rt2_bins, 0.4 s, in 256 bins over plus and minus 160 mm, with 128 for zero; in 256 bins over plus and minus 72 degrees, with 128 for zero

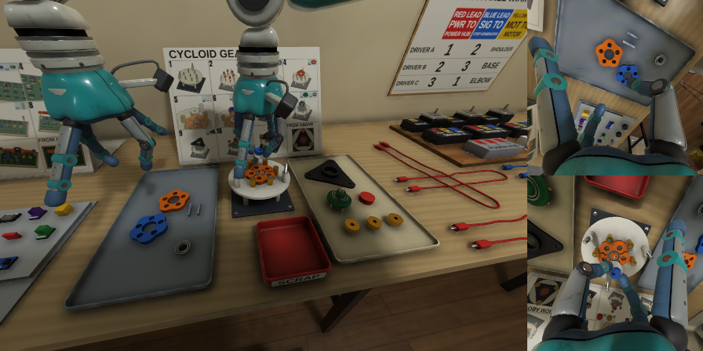R 456 -58 115, 1 1 -100, 51 86 1, 14, tips 0 -14 124, 85 0 118, 0 14 123, -80 0 120. L 428 156 131, 0 0 -100, -36 -93 0, 46, tips 0 30 123, 93 0 111, 0 -29 123, -96 0 109. Base. Head -10 38. Camera 162 -15 285, 77 -14 -62, -18 -98 0

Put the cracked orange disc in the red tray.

0 119 77 140 128 128 128 255 128 128 128 128 128 128 128 128 128 128 128 128 133 93 127 129 128 148 128 128 129 128 128 128 128 128 127 128 128 128 128 128 128 128 128 128
